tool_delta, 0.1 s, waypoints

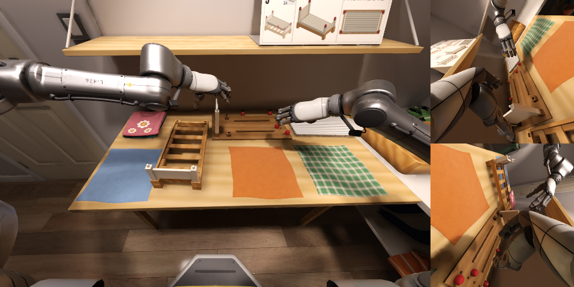R 294 345 465, -1 75 67, -100 0 -2, 49, tips 13 18 134, 25 84 135, 7 84 135, -11 84 131. L -14 279 486, 8 87 49, -97 19 -17, 104, tips 9 10 133, 25 -112 135, 6 -113 135, -11 -113 131. Base. Head 0 45. Camera 1276, 0 71 70, 100 0 0

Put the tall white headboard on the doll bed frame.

R500501500500500500499t500500500i500499500m500499500r500500500 L497487500496488518500 B500500500 E502500
